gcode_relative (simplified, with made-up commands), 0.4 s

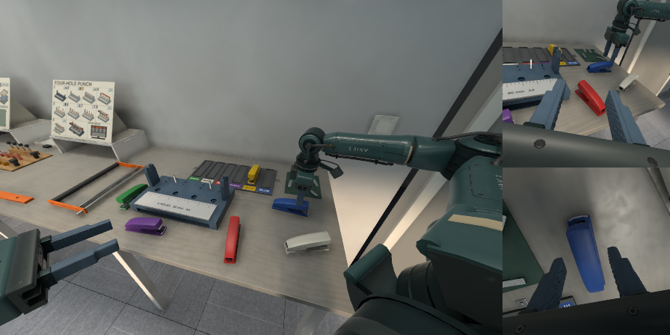R 394 -400 939, 0 0 -100, -66 75 0, 50. L 389 91 1075, 25 -95 -17, -97 -26 1, 48. Base. Camera 107 -44 1341, 72 -41 -55, -49 -87 0

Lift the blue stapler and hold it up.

T1 G91 G1 X1.3 Y-3.3 Z-31.9 A0.0 B0.0 C0.5 S50.0
